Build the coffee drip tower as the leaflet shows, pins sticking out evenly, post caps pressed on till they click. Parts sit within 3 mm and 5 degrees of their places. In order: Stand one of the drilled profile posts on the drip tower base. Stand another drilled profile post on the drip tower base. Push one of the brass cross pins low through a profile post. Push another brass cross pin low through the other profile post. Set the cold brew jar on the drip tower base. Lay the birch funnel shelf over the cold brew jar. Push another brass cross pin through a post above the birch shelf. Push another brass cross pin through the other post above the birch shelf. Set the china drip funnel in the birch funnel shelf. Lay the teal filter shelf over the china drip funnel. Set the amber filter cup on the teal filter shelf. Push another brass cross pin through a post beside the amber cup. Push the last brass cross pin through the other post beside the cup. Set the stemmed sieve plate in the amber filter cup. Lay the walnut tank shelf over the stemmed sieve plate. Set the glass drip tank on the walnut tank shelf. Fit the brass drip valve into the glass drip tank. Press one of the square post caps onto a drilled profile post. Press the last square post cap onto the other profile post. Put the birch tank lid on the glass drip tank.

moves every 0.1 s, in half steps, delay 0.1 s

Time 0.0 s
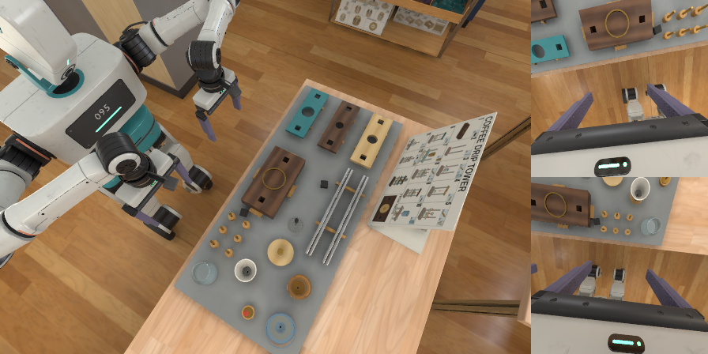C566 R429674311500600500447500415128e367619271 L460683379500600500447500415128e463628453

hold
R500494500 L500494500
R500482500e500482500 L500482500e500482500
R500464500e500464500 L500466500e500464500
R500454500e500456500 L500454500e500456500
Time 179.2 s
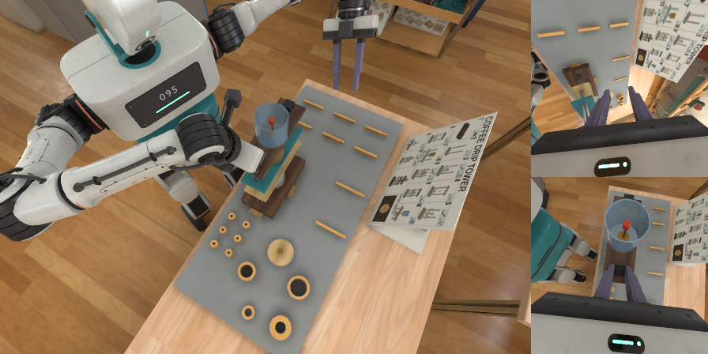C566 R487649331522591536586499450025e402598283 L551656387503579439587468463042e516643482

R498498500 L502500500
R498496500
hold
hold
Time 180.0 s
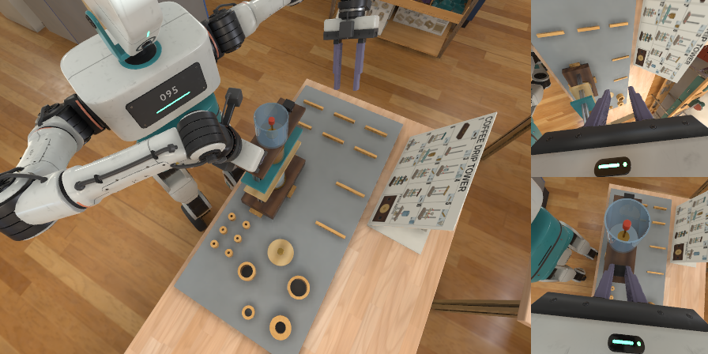C566 R487649331521591535587499450025e402598284 L551656386503579439587468463042e516643482

R500500500500500500517
hold
hold
hold
R498492498
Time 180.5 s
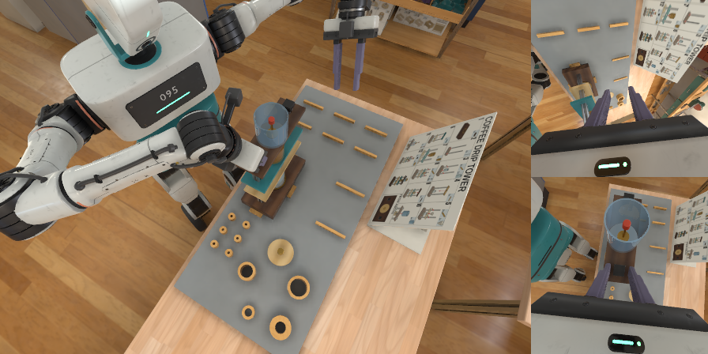C566 R487649331521591535587499450042e402597284 L551656387503579439587468463042e516643482

R497472496
R498460486500502502500
R494470462505506503500
R493496438507510503500
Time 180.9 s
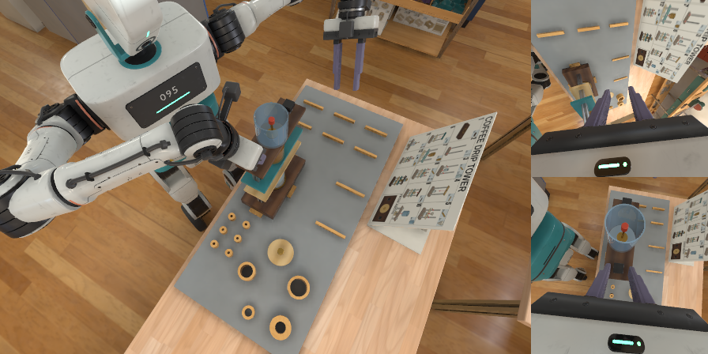C566 R486643327521591536586501448042e401597284 L551656387503579439587468463042e516643482

R500530421508514501500e476526475
R511560422508516501500e482536474
R519580435506514499500e492544475
R522590446504512499500e499550478
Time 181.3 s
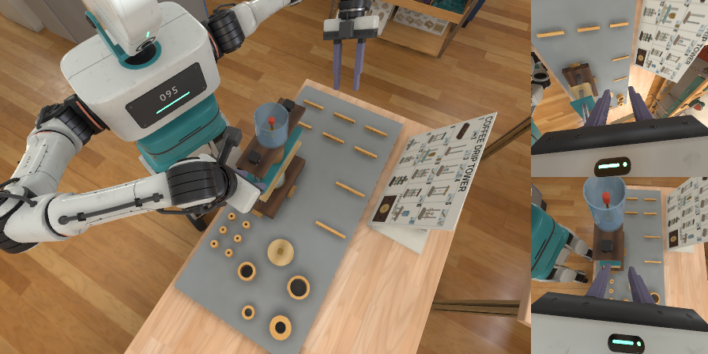C566 R488654311524589539580505440042e397604278 L551656386503579439587468463042e516643482

R522596454502510498500e501550482
R522598458502508498500e504550485
R522598460500508498500e506548489
R520600461499508496500e511548490
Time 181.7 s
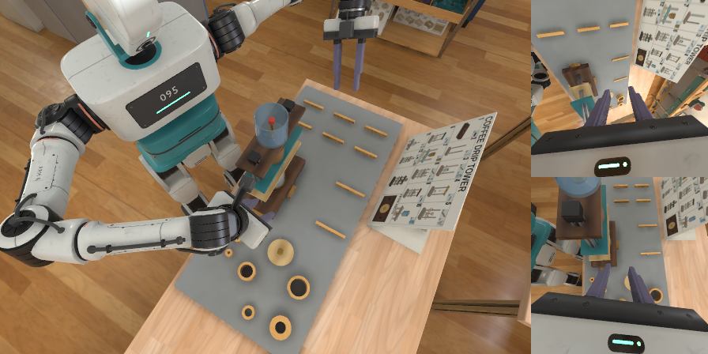C566 R492676301528588538575505434042e398616275 L551656386503579439587468463042e516643482

R519600463499506496500
R518600461499506496500
R519600463499506496500
R517600463e512556502
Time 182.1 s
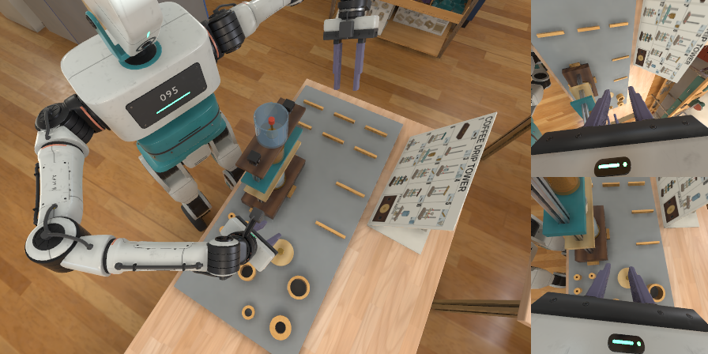C566 R496698293532587538573503431042e401629273 L551656387503579439587468463042e516643482

R515600463497504496500e519550505
R515594467497504496500
R512580474
R510560482498502498500
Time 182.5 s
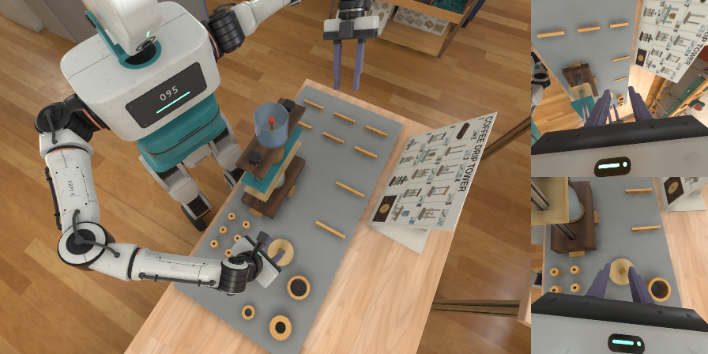C566 R499718286534587537572502430042e405641275 L551656386503579439587468463042e516643482

R506538489
R503522493498502498500
R501512496
R500508498
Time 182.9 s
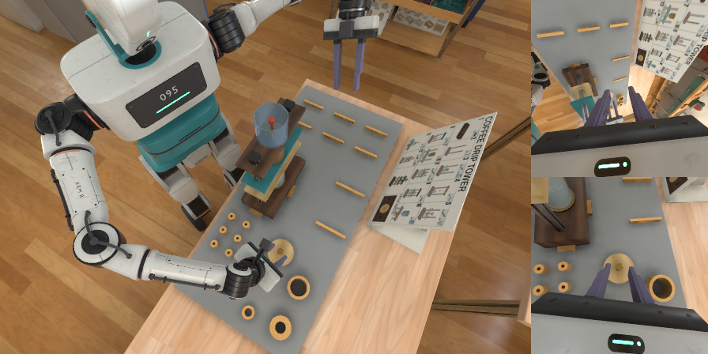C566 R500725284535587535571500429042e406645276 L551656387503579439587468463042e516643482

R502504500
hold
hold
hold
R505514505
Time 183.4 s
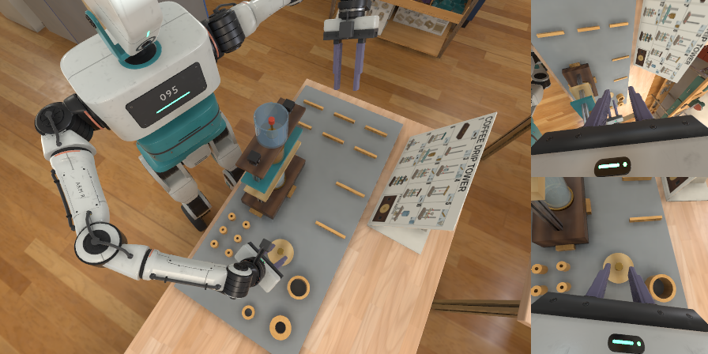C566 R501725284535587535571500429042e407645277 L551656387503579439587468463042e516643482

R510530511
R510534513
R510530511e514512510
R507522507500500498500
